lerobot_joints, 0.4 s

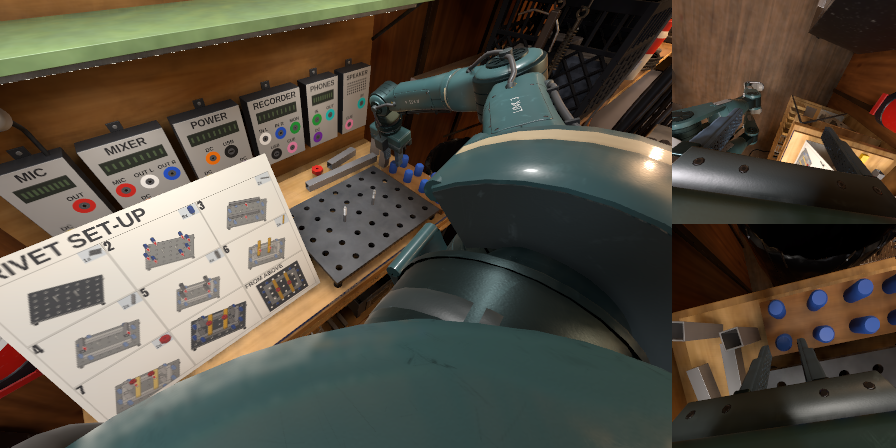R joints 95 73 -124 61 -95 66 92, 402 -688 83, -6 -33 -94, -99 17 1, 37. L joints -2 99 5 142 -82 84 -42, 272 309 213, 1 -1 -100, 100 -7 1, 110. Torso joints 461. Base. Head -49 48. Camera 81 -59 547, 44 -50 -74, -75 -66 0
{"right_j1.pos": 95.4, "right_j2.pos": 73.3, "right_j3.pos": -123.8, "right_j4.pos": 60.5, "right_j5.pos": -95.3, "right_j6.pos": 65.7, "right_j7.pos": 92.0, "right_grip.pos": 33, "left_j1.pos": -2.2, "left_j2.pos": 98.8, "left_j3.pos": 5.4, "left_j4.pos": 142.1, "left_j5.pos": -82.4, "left_j6.pos": 84.3, "left_j7.pos": -41.6, "left_grip.pos": 100, "t1.pos": 461.0, "forward.pos": 0.0, "left.pos": 0.0, "turn_left.pos": 0.0, "pan.pos": -48.7, "tilt.pos": 48.1}

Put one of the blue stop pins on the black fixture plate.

{"right_j1.pos": 93.0, "right_j2.pos": 72.2, "right_j3.pos": -123.8, "right_j4.pos": 58.6, "right_j5.pos": -93.9, "right_j6.pos": 63.7, "right_j7.pos": 91.4, "right_grip.pos": 33, "left_j1.pos": -2.4, "left_j2.pos": 98.9, "left_j3.pos": 5.5, "left_j4.pos": 142.1, "left_j5.pos": -82.4, "left_j6.pos": 84.3, "left_j7.pos": -41.6, "left_grip.pos": 100, "t1.pos": 461.0, "forward.pos": -0.2, "left.pos": 0.0, "turn_left.pos": 0.0, "pan.pos": -48.6, "tilt.pos": 48.1}
